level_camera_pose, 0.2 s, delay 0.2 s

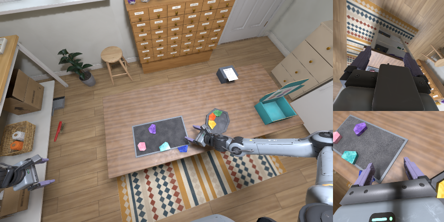R 157 815 212, -57 69 44, 60 -1 80, 82. L -552 663 -9, 3 99 11, -52 -8 85, 94. Head -13 66. Camera 1758, 0 91 41, 100 0 0
R539704303443569544560499580082 L362666248503599511448492585094 E500500

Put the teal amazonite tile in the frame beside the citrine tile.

R518704293455568558578499562082
